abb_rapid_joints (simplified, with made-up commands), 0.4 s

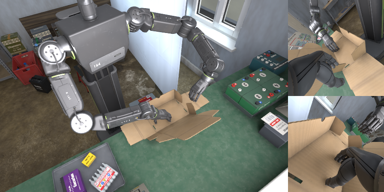R joints 41 14 -81 87 48 -47 -8, 389 111 774, 0 1 -100, 21 98 1, 56, tips 12 3 104, 17 71 105, 3 73 105, -10 74 102, -24 76 92. L joints 47 65 -63 88 107 -71 -85, 442 321 875, 1 7 -100, 12 99 7, 40, tips 13 -13 105, 17 -66 106, 3 -66 105, -10 -66 102, -23 -69 92. Torso joints 769. Base. Camera 787 -253 1616, -55 36 -75, 62 78 -8
T_ROB_R: MoveAbsJ [41.0,13.8,-80.7,87.4,47.6,-46.8,-7.8], v10, fine, tool0;
T_ROB_R: g_MoveTo 56.4;
T_ROB_R: Set_thumb [12.1,2.7,104.2];
T_ROB_R: Set_index [17.0,70.8,105.0];
T_ROB_R: Set_middle [3.2,72.7,104.6];
T_ROB_R: Set_ring [-10.3,74.2,102.0];
T_ROB_R: Set_little [-23.5,75.7,91.5];
T_ROB_L: MoveAbsJ [46.7,65.0,-62.7,88.4,106.7,-71.1,-85.2], v10, fine, tool0;
T_ROB_L: g_MoveTo 39.7;
T_ROB_L: Set_thumb [12.6,-13.4,104.7];
T_ROB_L: Set_index [17.4,-65.7,105.8];
T_ROB_L: Set_middle [3.3,-65.5,105.2];
T_ROB_L: Set_ring [-10.1,-66.0,102.0];
T_ROB_L: Set_little [-23.3,-69.0,92.1];
Set_torso [768.6];
Set_base [0.0,0.0,0.0];

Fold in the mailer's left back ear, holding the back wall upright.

T_ROB_R: MoveAbsJ [40.6,13.5,-81.2,85.8,47.8,-45.9,-8.8], v20, fine, tool0;
T_ROB_R: g_MoveTo 54.8;
T_ROB_R: Set_thumb [12.3,6.3,105.0];
T_ROB_R: Set_index [17.9,73.2,105.4];
T_ROB_R: Set_middle [3.2,73.7,105.0];
T_ROB_R: Set_ring [-10.2,74.3,101.7];
T_ROB_R: Set_little [-23.3,74.9,91.5];
T_ROB_L: MoveAbsJ [45.2,63.1,-61.9,90.9,108.4,-69.1,-83.2], v100, fine, tool0;
T_ROB_L: g_MoveTo 53.7;
T_ROB_L: Set_thumb [12.6,-6.2,104.1];
T_ROB_L: Set_index [17.3,-72.6,105.0];
T_ROB_L: Set_middle [3.3,-72.9,104.5];
T_ROB_L: Set_ring [-10.1,-72.7,102.0];
T_ROB_L: Set_little [-23.0,-75.2,91.6];
Set_torso [767.7];
Set_base [0.0,0.1,0.0];
